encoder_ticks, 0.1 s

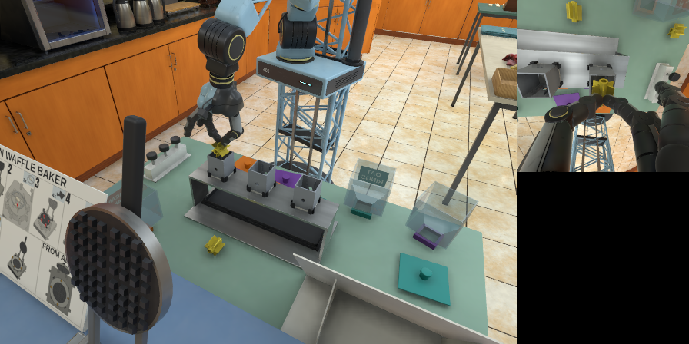R joints -47 35 -33 105 14 51 82, 645 201 272, -5 -15 -99, 29 -95 13, 0, tips 0 -11 175, 30 96 175, 0 9 177, -30 95 175. Torso joints 516. Camera 1123 800 732, -58 -54 -61, -69 72 2
1512,2443,1672,3241,2204,2632,2983,0,0,-11,175,30,96,175,0,9,177,-30,95,175,516

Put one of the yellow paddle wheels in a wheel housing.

1510,2446,1671,3245,2203,2620,2986,0,0,-4,172,30,96,176,0,-2,172,-30,95,175,516
